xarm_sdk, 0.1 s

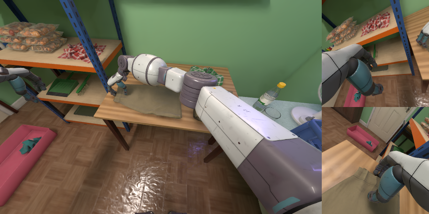R 803 298 800, 0 -5 -100, 6 100 -5, 61, tips 21 17 153, 30 98 155, 6 99 155. L 600 585 999, 0 0 -100, -96 -28 -1, 60, tips 22 -17 153, 30 -98 154, 6 -98 155. Base. Head 0 52. Camera 211 0 1385, 62 0 -78, 0 -100 0
right.set_servo_cartesian([802.7, 297.6, 800.5, -177.4, 0.0, 176.6])
right.set_gripper_position(437)
right.move_thumb(21.0, 16.9, 152.9)
right.move_index(30.1, 98.2, 155.1)
right.move_middle(6.2, 98.6, 154.7)
left.set_servo_cartesian([600.1, 585.4, 998.8, -179.7, 0.2, -74.0])
left.set_gripper_position(431)
left.move_thumb(21.7, -17.5, 153.0)
left.move_index(29.9, -98.3, 154.4)
left.move_middle(5.6, -98.3, 154.6)
base.move(0.0, 0.0, 0.0)
head.move(0.0, 51.7)

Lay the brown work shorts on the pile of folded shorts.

right.set_servo_cartesian([802.9, 297.4, 797.8, -177.4, 0.1, 176.6])
right.set_gripper_position(435)
right.move_thumb(21.1, 17.0, 152.9)
right.move_index(30.2, 98.0, 155.1)
right.move_middle(6.2, 98.4, 154.7)
left.set_servo_cartesian([600.1, 585.4, 998.9, -179.7, 0.2, -74.0])
left.set_gripper_position(427)
left.move_thumb(21.8, -17.4, 153.0)
left.move_index(29.9, -98.1, 154.4)
left.move_middle(5.6, -97.4, 154.5)
base.move(0.0, 0.2, 0.0)
